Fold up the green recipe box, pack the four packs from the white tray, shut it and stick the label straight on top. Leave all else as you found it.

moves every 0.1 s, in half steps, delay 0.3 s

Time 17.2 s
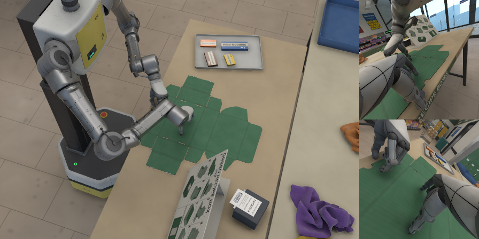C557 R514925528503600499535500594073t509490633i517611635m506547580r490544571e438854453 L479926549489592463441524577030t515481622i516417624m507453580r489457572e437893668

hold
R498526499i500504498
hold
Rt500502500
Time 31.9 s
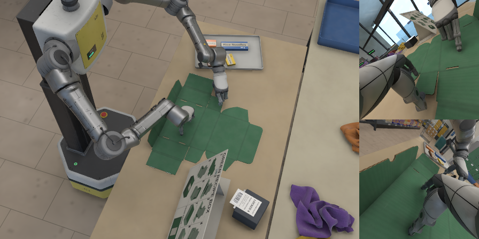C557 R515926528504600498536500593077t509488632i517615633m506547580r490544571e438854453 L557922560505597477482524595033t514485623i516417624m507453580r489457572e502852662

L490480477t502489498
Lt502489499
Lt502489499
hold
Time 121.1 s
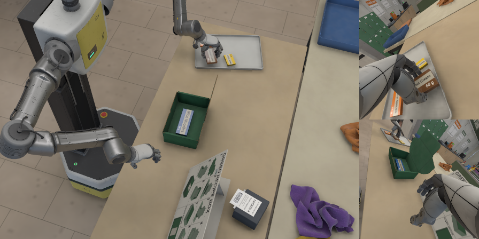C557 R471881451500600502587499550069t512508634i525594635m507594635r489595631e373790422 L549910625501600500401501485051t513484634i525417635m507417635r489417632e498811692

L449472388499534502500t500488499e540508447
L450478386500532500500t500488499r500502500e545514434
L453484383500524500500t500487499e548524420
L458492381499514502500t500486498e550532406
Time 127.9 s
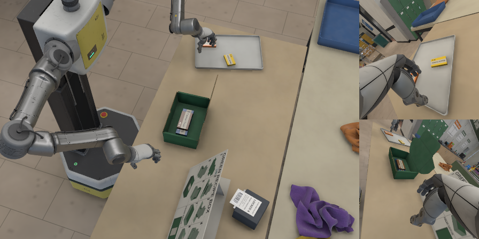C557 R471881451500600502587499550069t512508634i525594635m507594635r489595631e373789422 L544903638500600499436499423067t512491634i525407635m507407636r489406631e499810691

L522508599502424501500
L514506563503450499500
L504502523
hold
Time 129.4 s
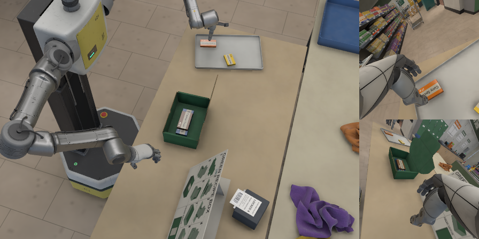C557 R471881451500600502587499550069t512508634i525594635m507594635r489595631e373790422 L550906662500600500497500400067t512491634i525407635m507407636r489406631e498810692

L494576504500498500500t501486499i499508500m500505499e512544479
L497562503t500499500i500501500m500502500
L497546501
L496534500
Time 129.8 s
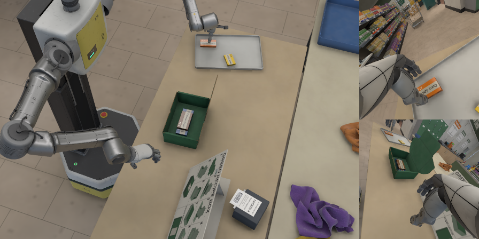C557 R471881451500600502587499550069t512508634i525594635m507594635r489595631e373790422 L550915663500600500498500400062t512488634i525410635m507409636r489410631e499816689

L497516501
hold
hold
Lm499499500
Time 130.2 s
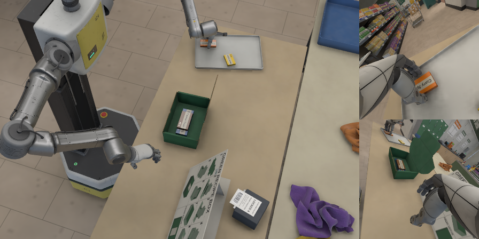C557 R471881451500600502587499550069t512508634i525594635m507594635r489595631e373790422 L550924663500600500498500400060t512487634i525411635m507411635r489410631e500821688

Lt500499500i500502500m499502500r500502500
Lt501496500i500505500m500505500r500505500
hold
Lt501496500i500505500m500505500r500505500
Lt501496500i500505500m500505500r500505500
Lt501496500
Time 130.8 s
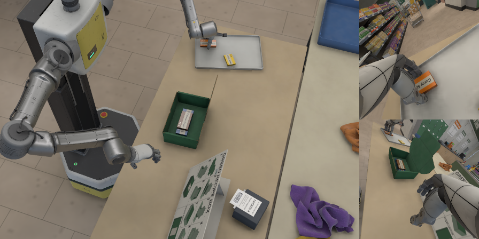C557 R471881451500600502587499550069t512508634i525594635m507594635r489595631e373790422 L550924663500600500498500400056t513486634i525414635m506414635r489414631e500821688

Lt501495500
hold
Lt500493499i499504499m500502499r500503500
Lt501482497i499510498m500505499r500505500
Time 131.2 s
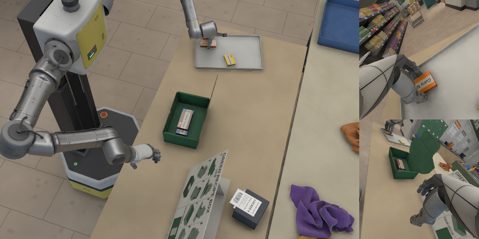C557 R471881451500600502587499550069t512508634i525594635m507594635r489595631e373790422 L550924663500600500498500400049t513484634i525419635m507419635r489419632e500821688

Lt502473494i499515497m500508498
Lt502475495i499513498m500506499r500504499
Lt501477496m500507499r500504499
Lt501481497i499511498m500506499
Lt501484497i499509498m500504499r500503499
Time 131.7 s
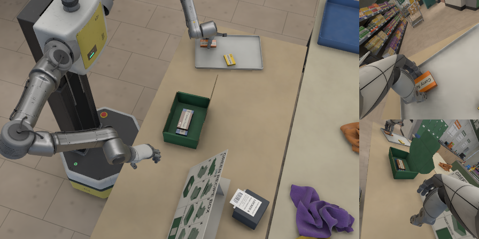C557 R471881451500600502587499550069t512508634i525594635m507594635r489595631e373790422 L550924663500600500498500400045t513482634i525421635m507421635r489421632e500821688

Lt500487498i500506499m500503499
L498496499t500491499i500504500m500502500r500502500
L497474492500502500500t500492499i500503500m500501500r500501500
L495446481500508500500t500492500
L486428454500518500500t500493499
L478424429500530500500t500494499e508466497
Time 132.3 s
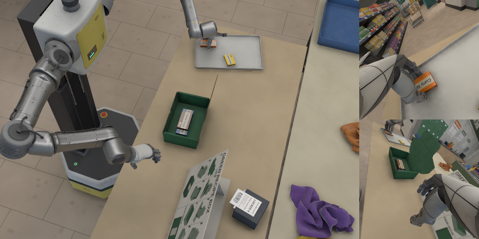C557 R471881451500600502587499550069t512508634i525594635m507594635r489595631e373790422 L549922662500600500498500400046t513483634i525421636m507420635r489420632e500820688

L474432408499542502500t500494499i500503499e513474488
L475446400499552502500t500494499e519482479
L472464395500564500500t500491499i499504499e520492476
L470476394500574500500t500488499i499506499m500503499
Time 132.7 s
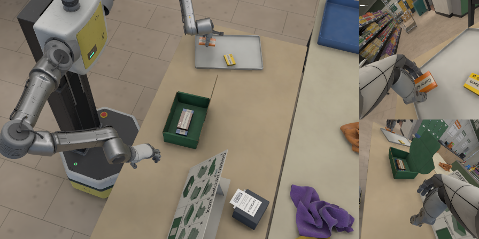C557 R471881451500600502587499550069t512508634i525594635m507594635r489595631e373790422 L546908649501600500478500402047t513483634i525421636m507420635r489420632e500813688

L469484393499578502500t500486498i499507499r500502499
L470486394499578502500t500487498m500504499
L470486394500578500500t500487498e519504473
L471486392498578499500t500488498i500506499m499503499r500501500
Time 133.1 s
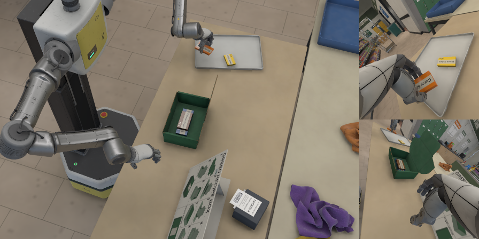C557 R471881451500600502587499550069t512508634i525594635m507594635r489595631e373790422 L540902627500600501433501425046t513482634i525421635m507420635r489420632e504812684

L469486391497578501500t500489499
L469488391497574501500t500490499e520506465
L469490387497558501500t500490499e530510445
L469494383497544501500t500490499e537514427
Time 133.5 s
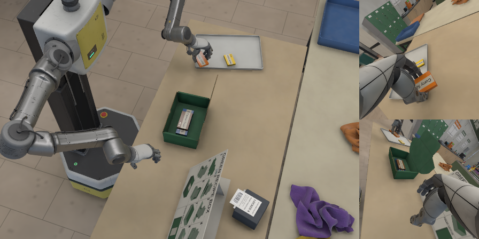C557 R471881451500600502587499550069t512508634i525594635m507594635r489595631e373790422 L535899604500600501404501472046t513482634i525421635m506420635r489420631e508814678

L468496378497530501500t500490499e539522410
L466498377498522499500t500490499e537526399
L467498375498520499500t500489499e532526390
L466498377500520500500t500489499e526524390
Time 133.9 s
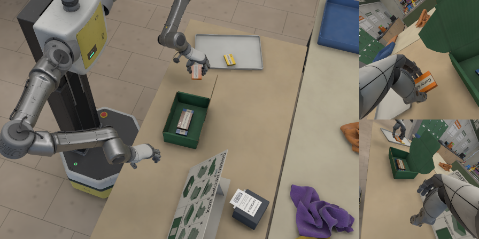C557 R471881451500600502587499550069t512508634i525594635m507594635r489595631e373790422 L529898580500600501400500506046t513483634i525421635m506421635r489420631e515816664

L466498379500518500500t499489499e518522387
L466502379498516499500t499490499e512518387
L467508380498512499500t499490499i499505500m500502500e504522386
L470518390498508499500t499490499e495526391
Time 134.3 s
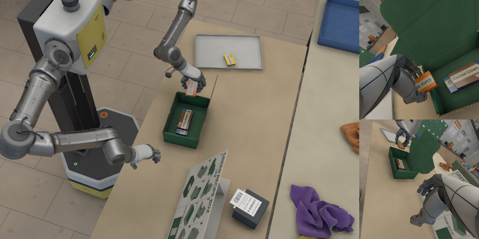C557 R471881451500600502587499550069t512508634i525594635m507594635r489595631e373790422 L522898553500600501402500520046t513483634i525421635m506420635r489420631e520822640

L477532416t499491499
L484546449t499492499i500504499
L491558479t499494499
L497560497t499495499i500503499m500502499r500501500
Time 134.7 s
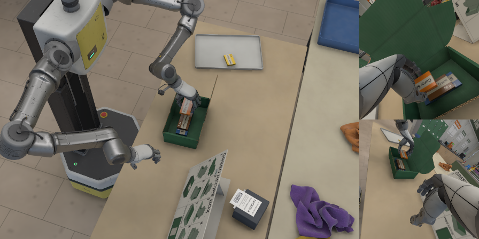C557 R471881450500600502587499550069t512508634i525594635m507594635r489595631e373790422 L516902530500600501404500526046t513483634i525421636m506420635r489420631e520827618

L500552504t498495499e489530496
L500538504t499492499i500504499
L499520504t499488499i500505499m500502500
Lt499485498i500507499m500503500r500502500
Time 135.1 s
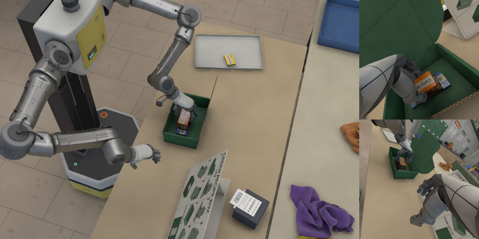C557 R471881451500600502587499550069t512508634i525594635m507594635r489595631e373790422 L515914527500600501404500526047t513483634i525421635m506420635r489420631e517835614

Lt499485498
Lt499487498i499507499m500504499
L499498502t499489499i499506499
Lt498491499i499505499m500503499
Lt499495500i500503500m500501500r500501500
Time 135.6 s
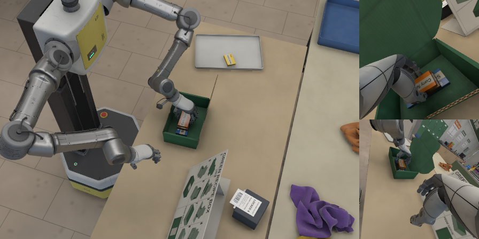C557 R471881451500600502587499550069t512508634i525594635m507594635r489595631e373790422 L515917527500600500404500526046t513482634i525421635m506420635r489420632e516836614

Lt500499500i501500500m500500501r500499500
Lt500500499i500499500m500499500
Li500499500m500499500r500499500
Lt500501500i500499500m500499500r500499500
Li500499500m500498500r500498500
Lt499505501i500495500m500495500r500495500
Lt499506500i500491500m500491500r500490500
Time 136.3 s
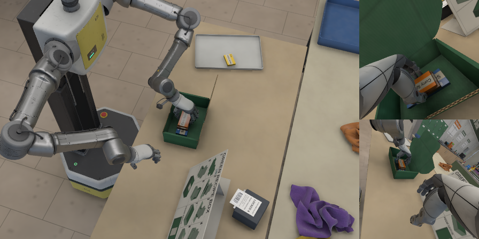C557 R471881451500600502587499550069t512508634i525594635m507594635r489595631e373790422 L515917527500600500404500526049t513484634i525419636m506419636r489419632e516836614

Lt499504500
Lt500500499r500495499
Lt500499500
hold
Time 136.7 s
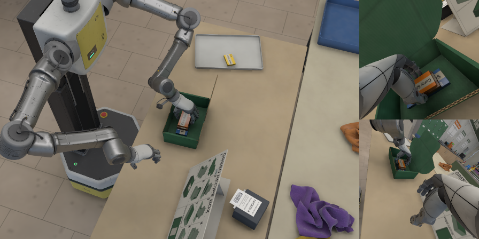C557 R471881451500600502587499550069t512508634i525594635m507594635r489595631e373790422 L515917527500600500404500526061t512489634i525413636m506412636r489412632e516836614

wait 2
L499496502
hold
L499492504
L499484504
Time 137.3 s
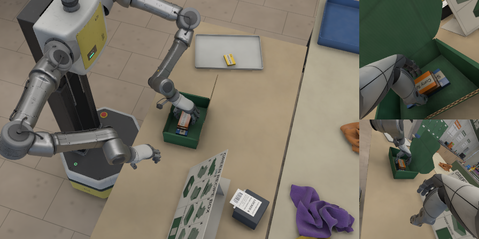C557 R471881451500600502587499550069t512508634i525594635m507594635r489595631e373790422 L515917527500600500404500526063t512489634i525410636m506410636r489409631e516836614

L499466504
L500446506
L503432520e517454517
L510430545e520446542
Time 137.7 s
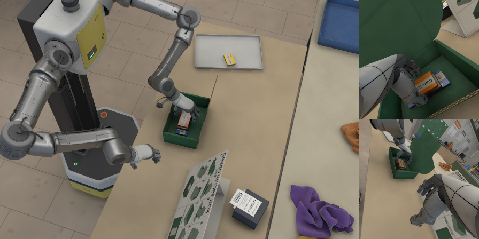C557 R471881451500600502587499550069t512508634i525594635m507594635r489595631e373790422 L515913527501600500404501526063t512489634i525410636m506410636r489409631e517835615

L518444574e517452571
L525464602e510462601
L529482619e502470617
L530492626e491472621
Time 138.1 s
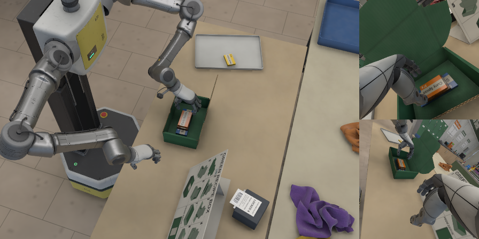C557 R471881450500600502587499550069t512508634i525594635m507594635r489595631e373790422 L517900535501600500404501526063t512489634i525410636m506410636r489409631e521825624

L530498626e482474624
L529500625e474468623
L530500626e464466619
L531500624e457464616
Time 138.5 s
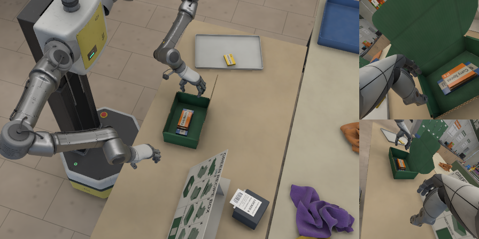C557 R471881451500600502587499550069t512508634i525594635m507594635r489595631e373790422 L524898560501600500404501526063t512489634i525410636m506410636r489409631e519819650

L539502620501496503500e453464604
L548504613499490502500e453468587
L563506602500484500500e463470563
L580510591500476500500
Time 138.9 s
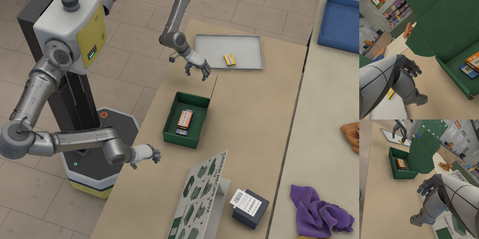C557 R471881451500600502587499550069t512508634i525594635m507594635r489595631e373790422 L531898586500600500403500526063t512489634i525410636m506410636r489409631e510812674

L592514583500472500500
L595516580500470500500
L596514578501468498500e500494500
L597514581501466498500
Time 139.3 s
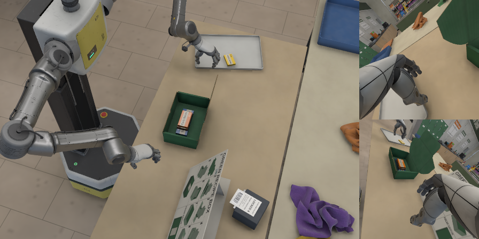C557 R471881451500600502587499550069t512508634i525594635m507594635r489595631e373790422 L547900606499600500401499511063t512489634i525410636m506410636r489409631e504807685

L598514579501468498500
L596516578501468498500
L575510561501474496500
L537504532
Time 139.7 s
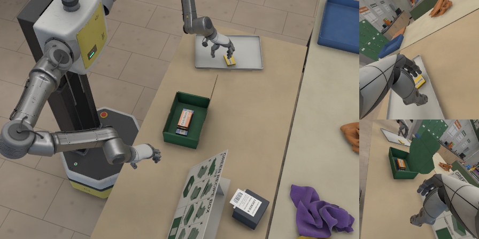C557 R471881451500600502587499550069t512508634i525594635m507594635r489595631e373790422 L567904622499600500401499488063t512489634i525410636m506410636r489409631e503807685

hold
hold
hold
L498498499500500500500
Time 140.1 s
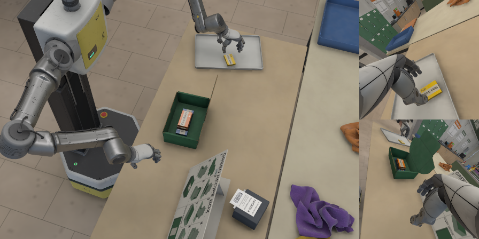C557 R471881451500600502587499550069t512508634i525594635m507594635r489595631e373790422 L578906631500600500403500476063t512489634i525410636m506410636r489409631e504808684

L498504499
L499534502e510522485
L499566504500498500500e510540480
L497574503e508550480
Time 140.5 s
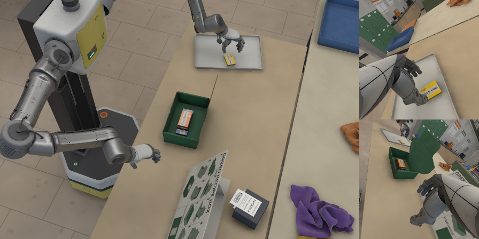C557 R471881451500600502587499550069t512508634i525594635m507594635r489595631e373790422 L578906630500600500403500476063t512489634i525410636m506410636r489409631e504808684

L497562503e508544480
L497546501
L497532501
L497516501
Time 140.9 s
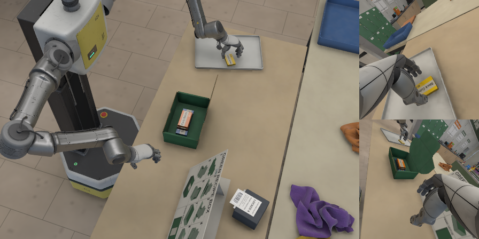C557 R471881451500600502587499550069t512508634i525594635m507594635r489595631e373790422 L578920631500600500403500476063t512489634i525410636m506410636r489409631e506817680

hold
hold
Lt500497500i499503500m500504500r500504500
Lt501494500i499507500m500508500r500507500
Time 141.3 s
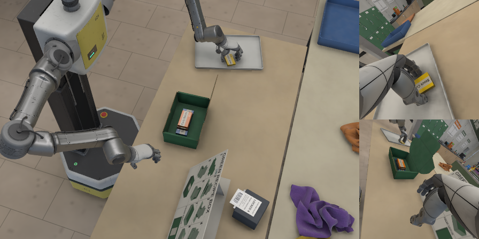C557 R471881451500600502587499550069t512508634i525594635m507594635r489595631e373790422 L577924631500600500403500476063t512489634i525410636m506409636r489409631e506820679

Lt502491500i500510500m500511500r500510500
Lt502490500i500505500m500510500r500505500
Lt501496500i500505500m500505500r500505500
Lt501497500i500504500m500503500r500504500
Lt500489498i499508499m500504499r500507500
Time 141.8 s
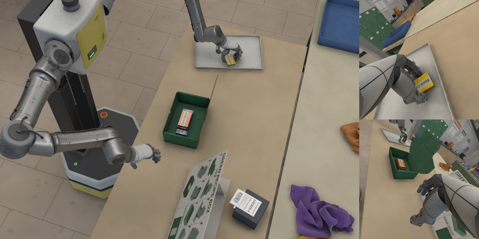C557 R471881451500600502587499550069t512508634i525594635m507594635r489595631e373790422 L578924631500600500403500476048t513482634i525418636m506417635r489417631e506820679

Lt502475494i499514497m500507498
Lt503469491i499518495m500509497
Lt502474493i499515496m500507498r500504499
Lt502476494i499515497m500509498
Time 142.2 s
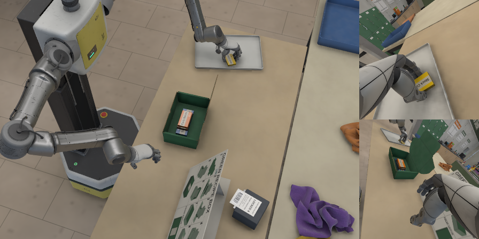C557 R471881451500600502587499550069t512508634i525594635m507594635r489595631e373790422 L578924631500600500403500475042t514479634i525421636m506421635r489421631e506820679

L496486499t501480496i499512498m500507499
L490458494t501482496i499511498r500503499
L476432480500504500500t501484497i499509498m500505499r500502500
L454418463500508500500t500487498i499507499m500504499
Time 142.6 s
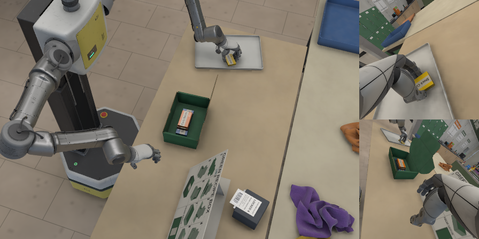C557 R471881451500600502587499550069t512508634i525594635m507594635r489595631e373790422 L577924631500600500403500476041t514478634i525421635m507421635r489421631e506820679

L435420447500514500500t500489498i499506499r500501500e498450512
L420434435500520500500t500490498m500503499
L411454425501524503500t500491498i500505499
L405468420501528503500t500490498
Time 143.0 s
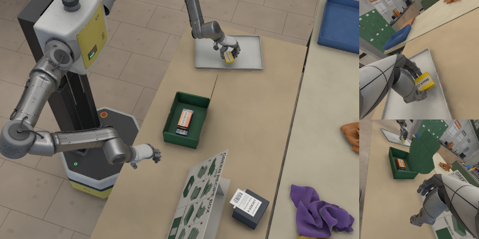C557 R471881451500600502587499550069t512508634i525594635m507594635r489595631e373790422 L571910625501600500402501479042t514479634i525421635m507421636r489421631e504810684

L402476417499532502500t501487498i500507499m500504499r500502499e510500487
L402478417499534502500t501483497i499508499m499505499e514500480
L407480412499530502500t501482497i499509499e523512464
L417486405499526502500t501483497i499509498e530522450
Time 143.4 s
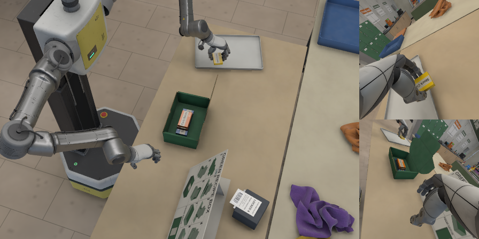C557 R471881451500600502587499550069t512508634i525594635m507594635r489595631e373790422 L553901609501600500400501497042t514480634i525422635m507421635r489421631e505808683

L431490396499520502500t501485497e540524430
L446494385499512502500t500486498i499508499r500501500e548530405
L457498378500508500500t500487498i500507499m500504499e548534388
L462498378500506500500t500488498e542532381
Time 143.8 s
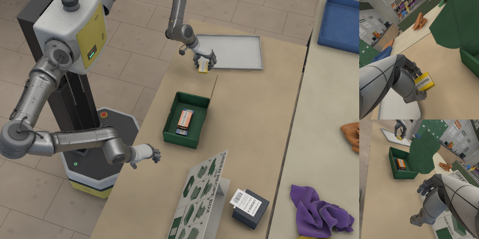C557 R471881451500600502587499550069t512508634i525594635m507594635r489595631e373790422 L535898590501600500402501517041t514479634i525422636m506421636r489421631e511811674

L462498378500506500500t500488498e533528376
L461498380500506500500t500489498i499506499e525528376
L462500378t500490499m500503499e515528373
L463504380498504499500t500490499i499505499e506528376
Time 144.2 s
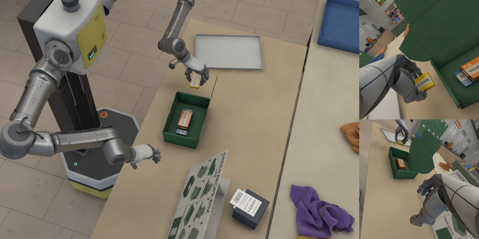C557 R471881451500600502587499550069t512508634i525594635m507594635r489595631e373790422 L526898565500600500403500523042t514479634i525422636m506421636r489421631e519818650

L466514390t500490499e497530387
L470528407t500490498e488536403
L478540436t500491498e485538430
L488552470t500491498e485540462
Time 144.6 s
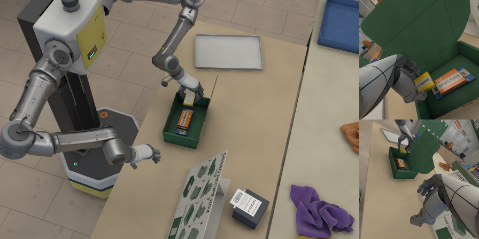C557 R471881451500600502587499550069t512508634i525594635m507594635r489595631e373790422 L519899539500600500403500526042t514480634i525422636m506421635r489421631e521824624

L496554494t500489498
L499544504t500486498i500507499m500504499
L500528504t500484497i500508498
Lt500484497r500502500
